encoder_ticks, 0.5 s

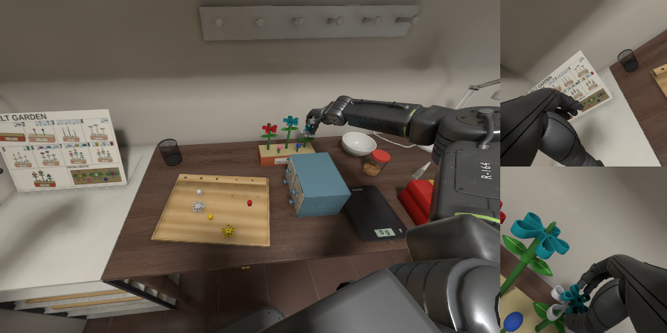R joints 104 65 -123 76 63 -28 49, 638 -493 170, 23 -6 -97, 94 -24 24, 34, tips 12 16 105, 20 62 105, 5 63 105, -8 34 51, -18 34 46. L joints 155 78 -133 119 88 -74 40, 459 335 353, 0 0 -100, -100 0 0, 81, tips 13 10 103, 18 -89 104, 3 -90 105, -11 -90 102, -24 -88 86. Torso joints 676. Base. Head -21 46. Camera 128 -29 597, 65 -25 -72, -35 -93 0
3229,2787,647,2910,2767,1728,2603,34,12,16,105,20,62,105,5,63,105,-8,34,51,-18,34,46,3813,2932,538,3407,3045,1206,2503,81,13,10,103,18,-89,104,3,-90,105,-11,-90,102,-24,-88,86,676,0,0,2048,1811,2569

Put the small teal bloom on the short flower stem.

3224,2723,655,2799,3014,1642,2383,19,13,20,104,19,60,105,5,61,104,-8,35,51,-18,34,46,3814,2933,538,3408,3045,1205,2503,81,13,10,103,18,-89,104,3,-90,105,-11,-90,102,-24,-88,86,675,0,0,2048,1812,2569
